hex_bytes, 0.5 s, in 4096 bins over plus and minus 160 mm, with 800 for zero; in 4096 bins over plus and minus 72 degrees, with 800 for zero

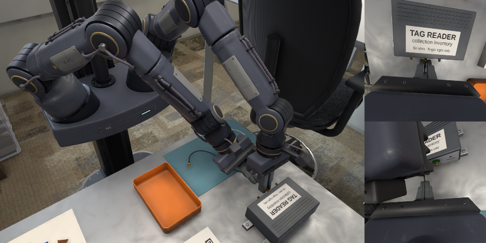R 192 621 453, 61 73 -33, -75 39 -53, 1. L 216 617 423, 5 98 -18, -82 -7 -57, 7. Base. Camera 662, -1 66 75, 100 2 0

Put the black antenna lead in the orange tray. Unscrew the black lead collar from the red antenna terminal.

7FD7F9805800800800FFF7FF7D481E3517F372BFF2800800800
